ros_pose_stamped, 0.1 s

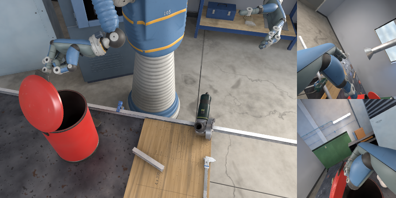R 483 -858 1435, 31 -84 -45, -90 -42 15, 0, tips 37 70 129, 32 77 199, 11 70 120, -19 65 107. L 724 78 1464, -9 -99 -8, -97 7 25, 154, tips 26 17 196, 37 -167 199, 7 -168 200, -22 -169 194. Camera 1233 -860 2071, -52 34 -78, 54 84 0
right_pose: {position: {x: 0.4833, y: -0.8583, z: 1.4349}, orientation: {x: 0.739, y: -0.426, z: 0.403, w: 0.333}}
right_gripper: {position: 0.0000}
right_thumb: {thumb_x: 0.0371, thumb_y: 0.0701, thumb_z: 0.1288}
right_index: {index_x: 0.0316, index_y: 0.0773, index_z: 0.1986}
right_middle: {middle_x: 0.0106, middle_y: 0.0701, middle_z: 0.1197}
right_ring: {ring_x: -0.0186, ring_y: 0.0648, ring_z: 0.1070}
left_pose: {position: {x: 0.7244, y: 0.0785, z: 1.4638}, orientation: {x: 0.560, y: -0.474, z: 0.392, w: 0.556}}
left_gripper: {position: 0.1536}
left_thumb: {thumb_x: 0.0264, thumb_y: 0.0173, thumb_z: 0.1964}
left_index: {index_x: 0.0371, index_y: -0.1670, index_z: 0.1985}
left_middle: {middle_x: 0.0070, middle_y: -0.1677, middle_z: 0.1996}
left_ring: {ring_x: -0.0221, ring_y: -0.1686, ring_z: 0.1936}

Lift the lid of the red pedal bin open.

right_pose: {position: {x: 0.5071, y: -0.9086, z: 1.4637}, orientation: {x: 0.746, y: -0.425, z: 0.396, w: 0.325}}
right_thumb: {thumb_x: 0.0377, thumb_y: 0.0713, thumb_z: 0.1294}
right_index: {index_x: 0.0310, index_y: 0.0767, index_z: 0.1984}
right_middle: {middle_x: 0.0104, middle_y: 0.0697, middle_z: 0.1202}
right_ring: {ring_x: -0.0187, ring_y: 0.0648, ring_z: 0.1069}
left_pose: {position: {x: 0.7246, y: 0.0785, z: 1.4638}, orientation: {x: 0.560, y: -0.474, z: 0.391, w: 0.556}}
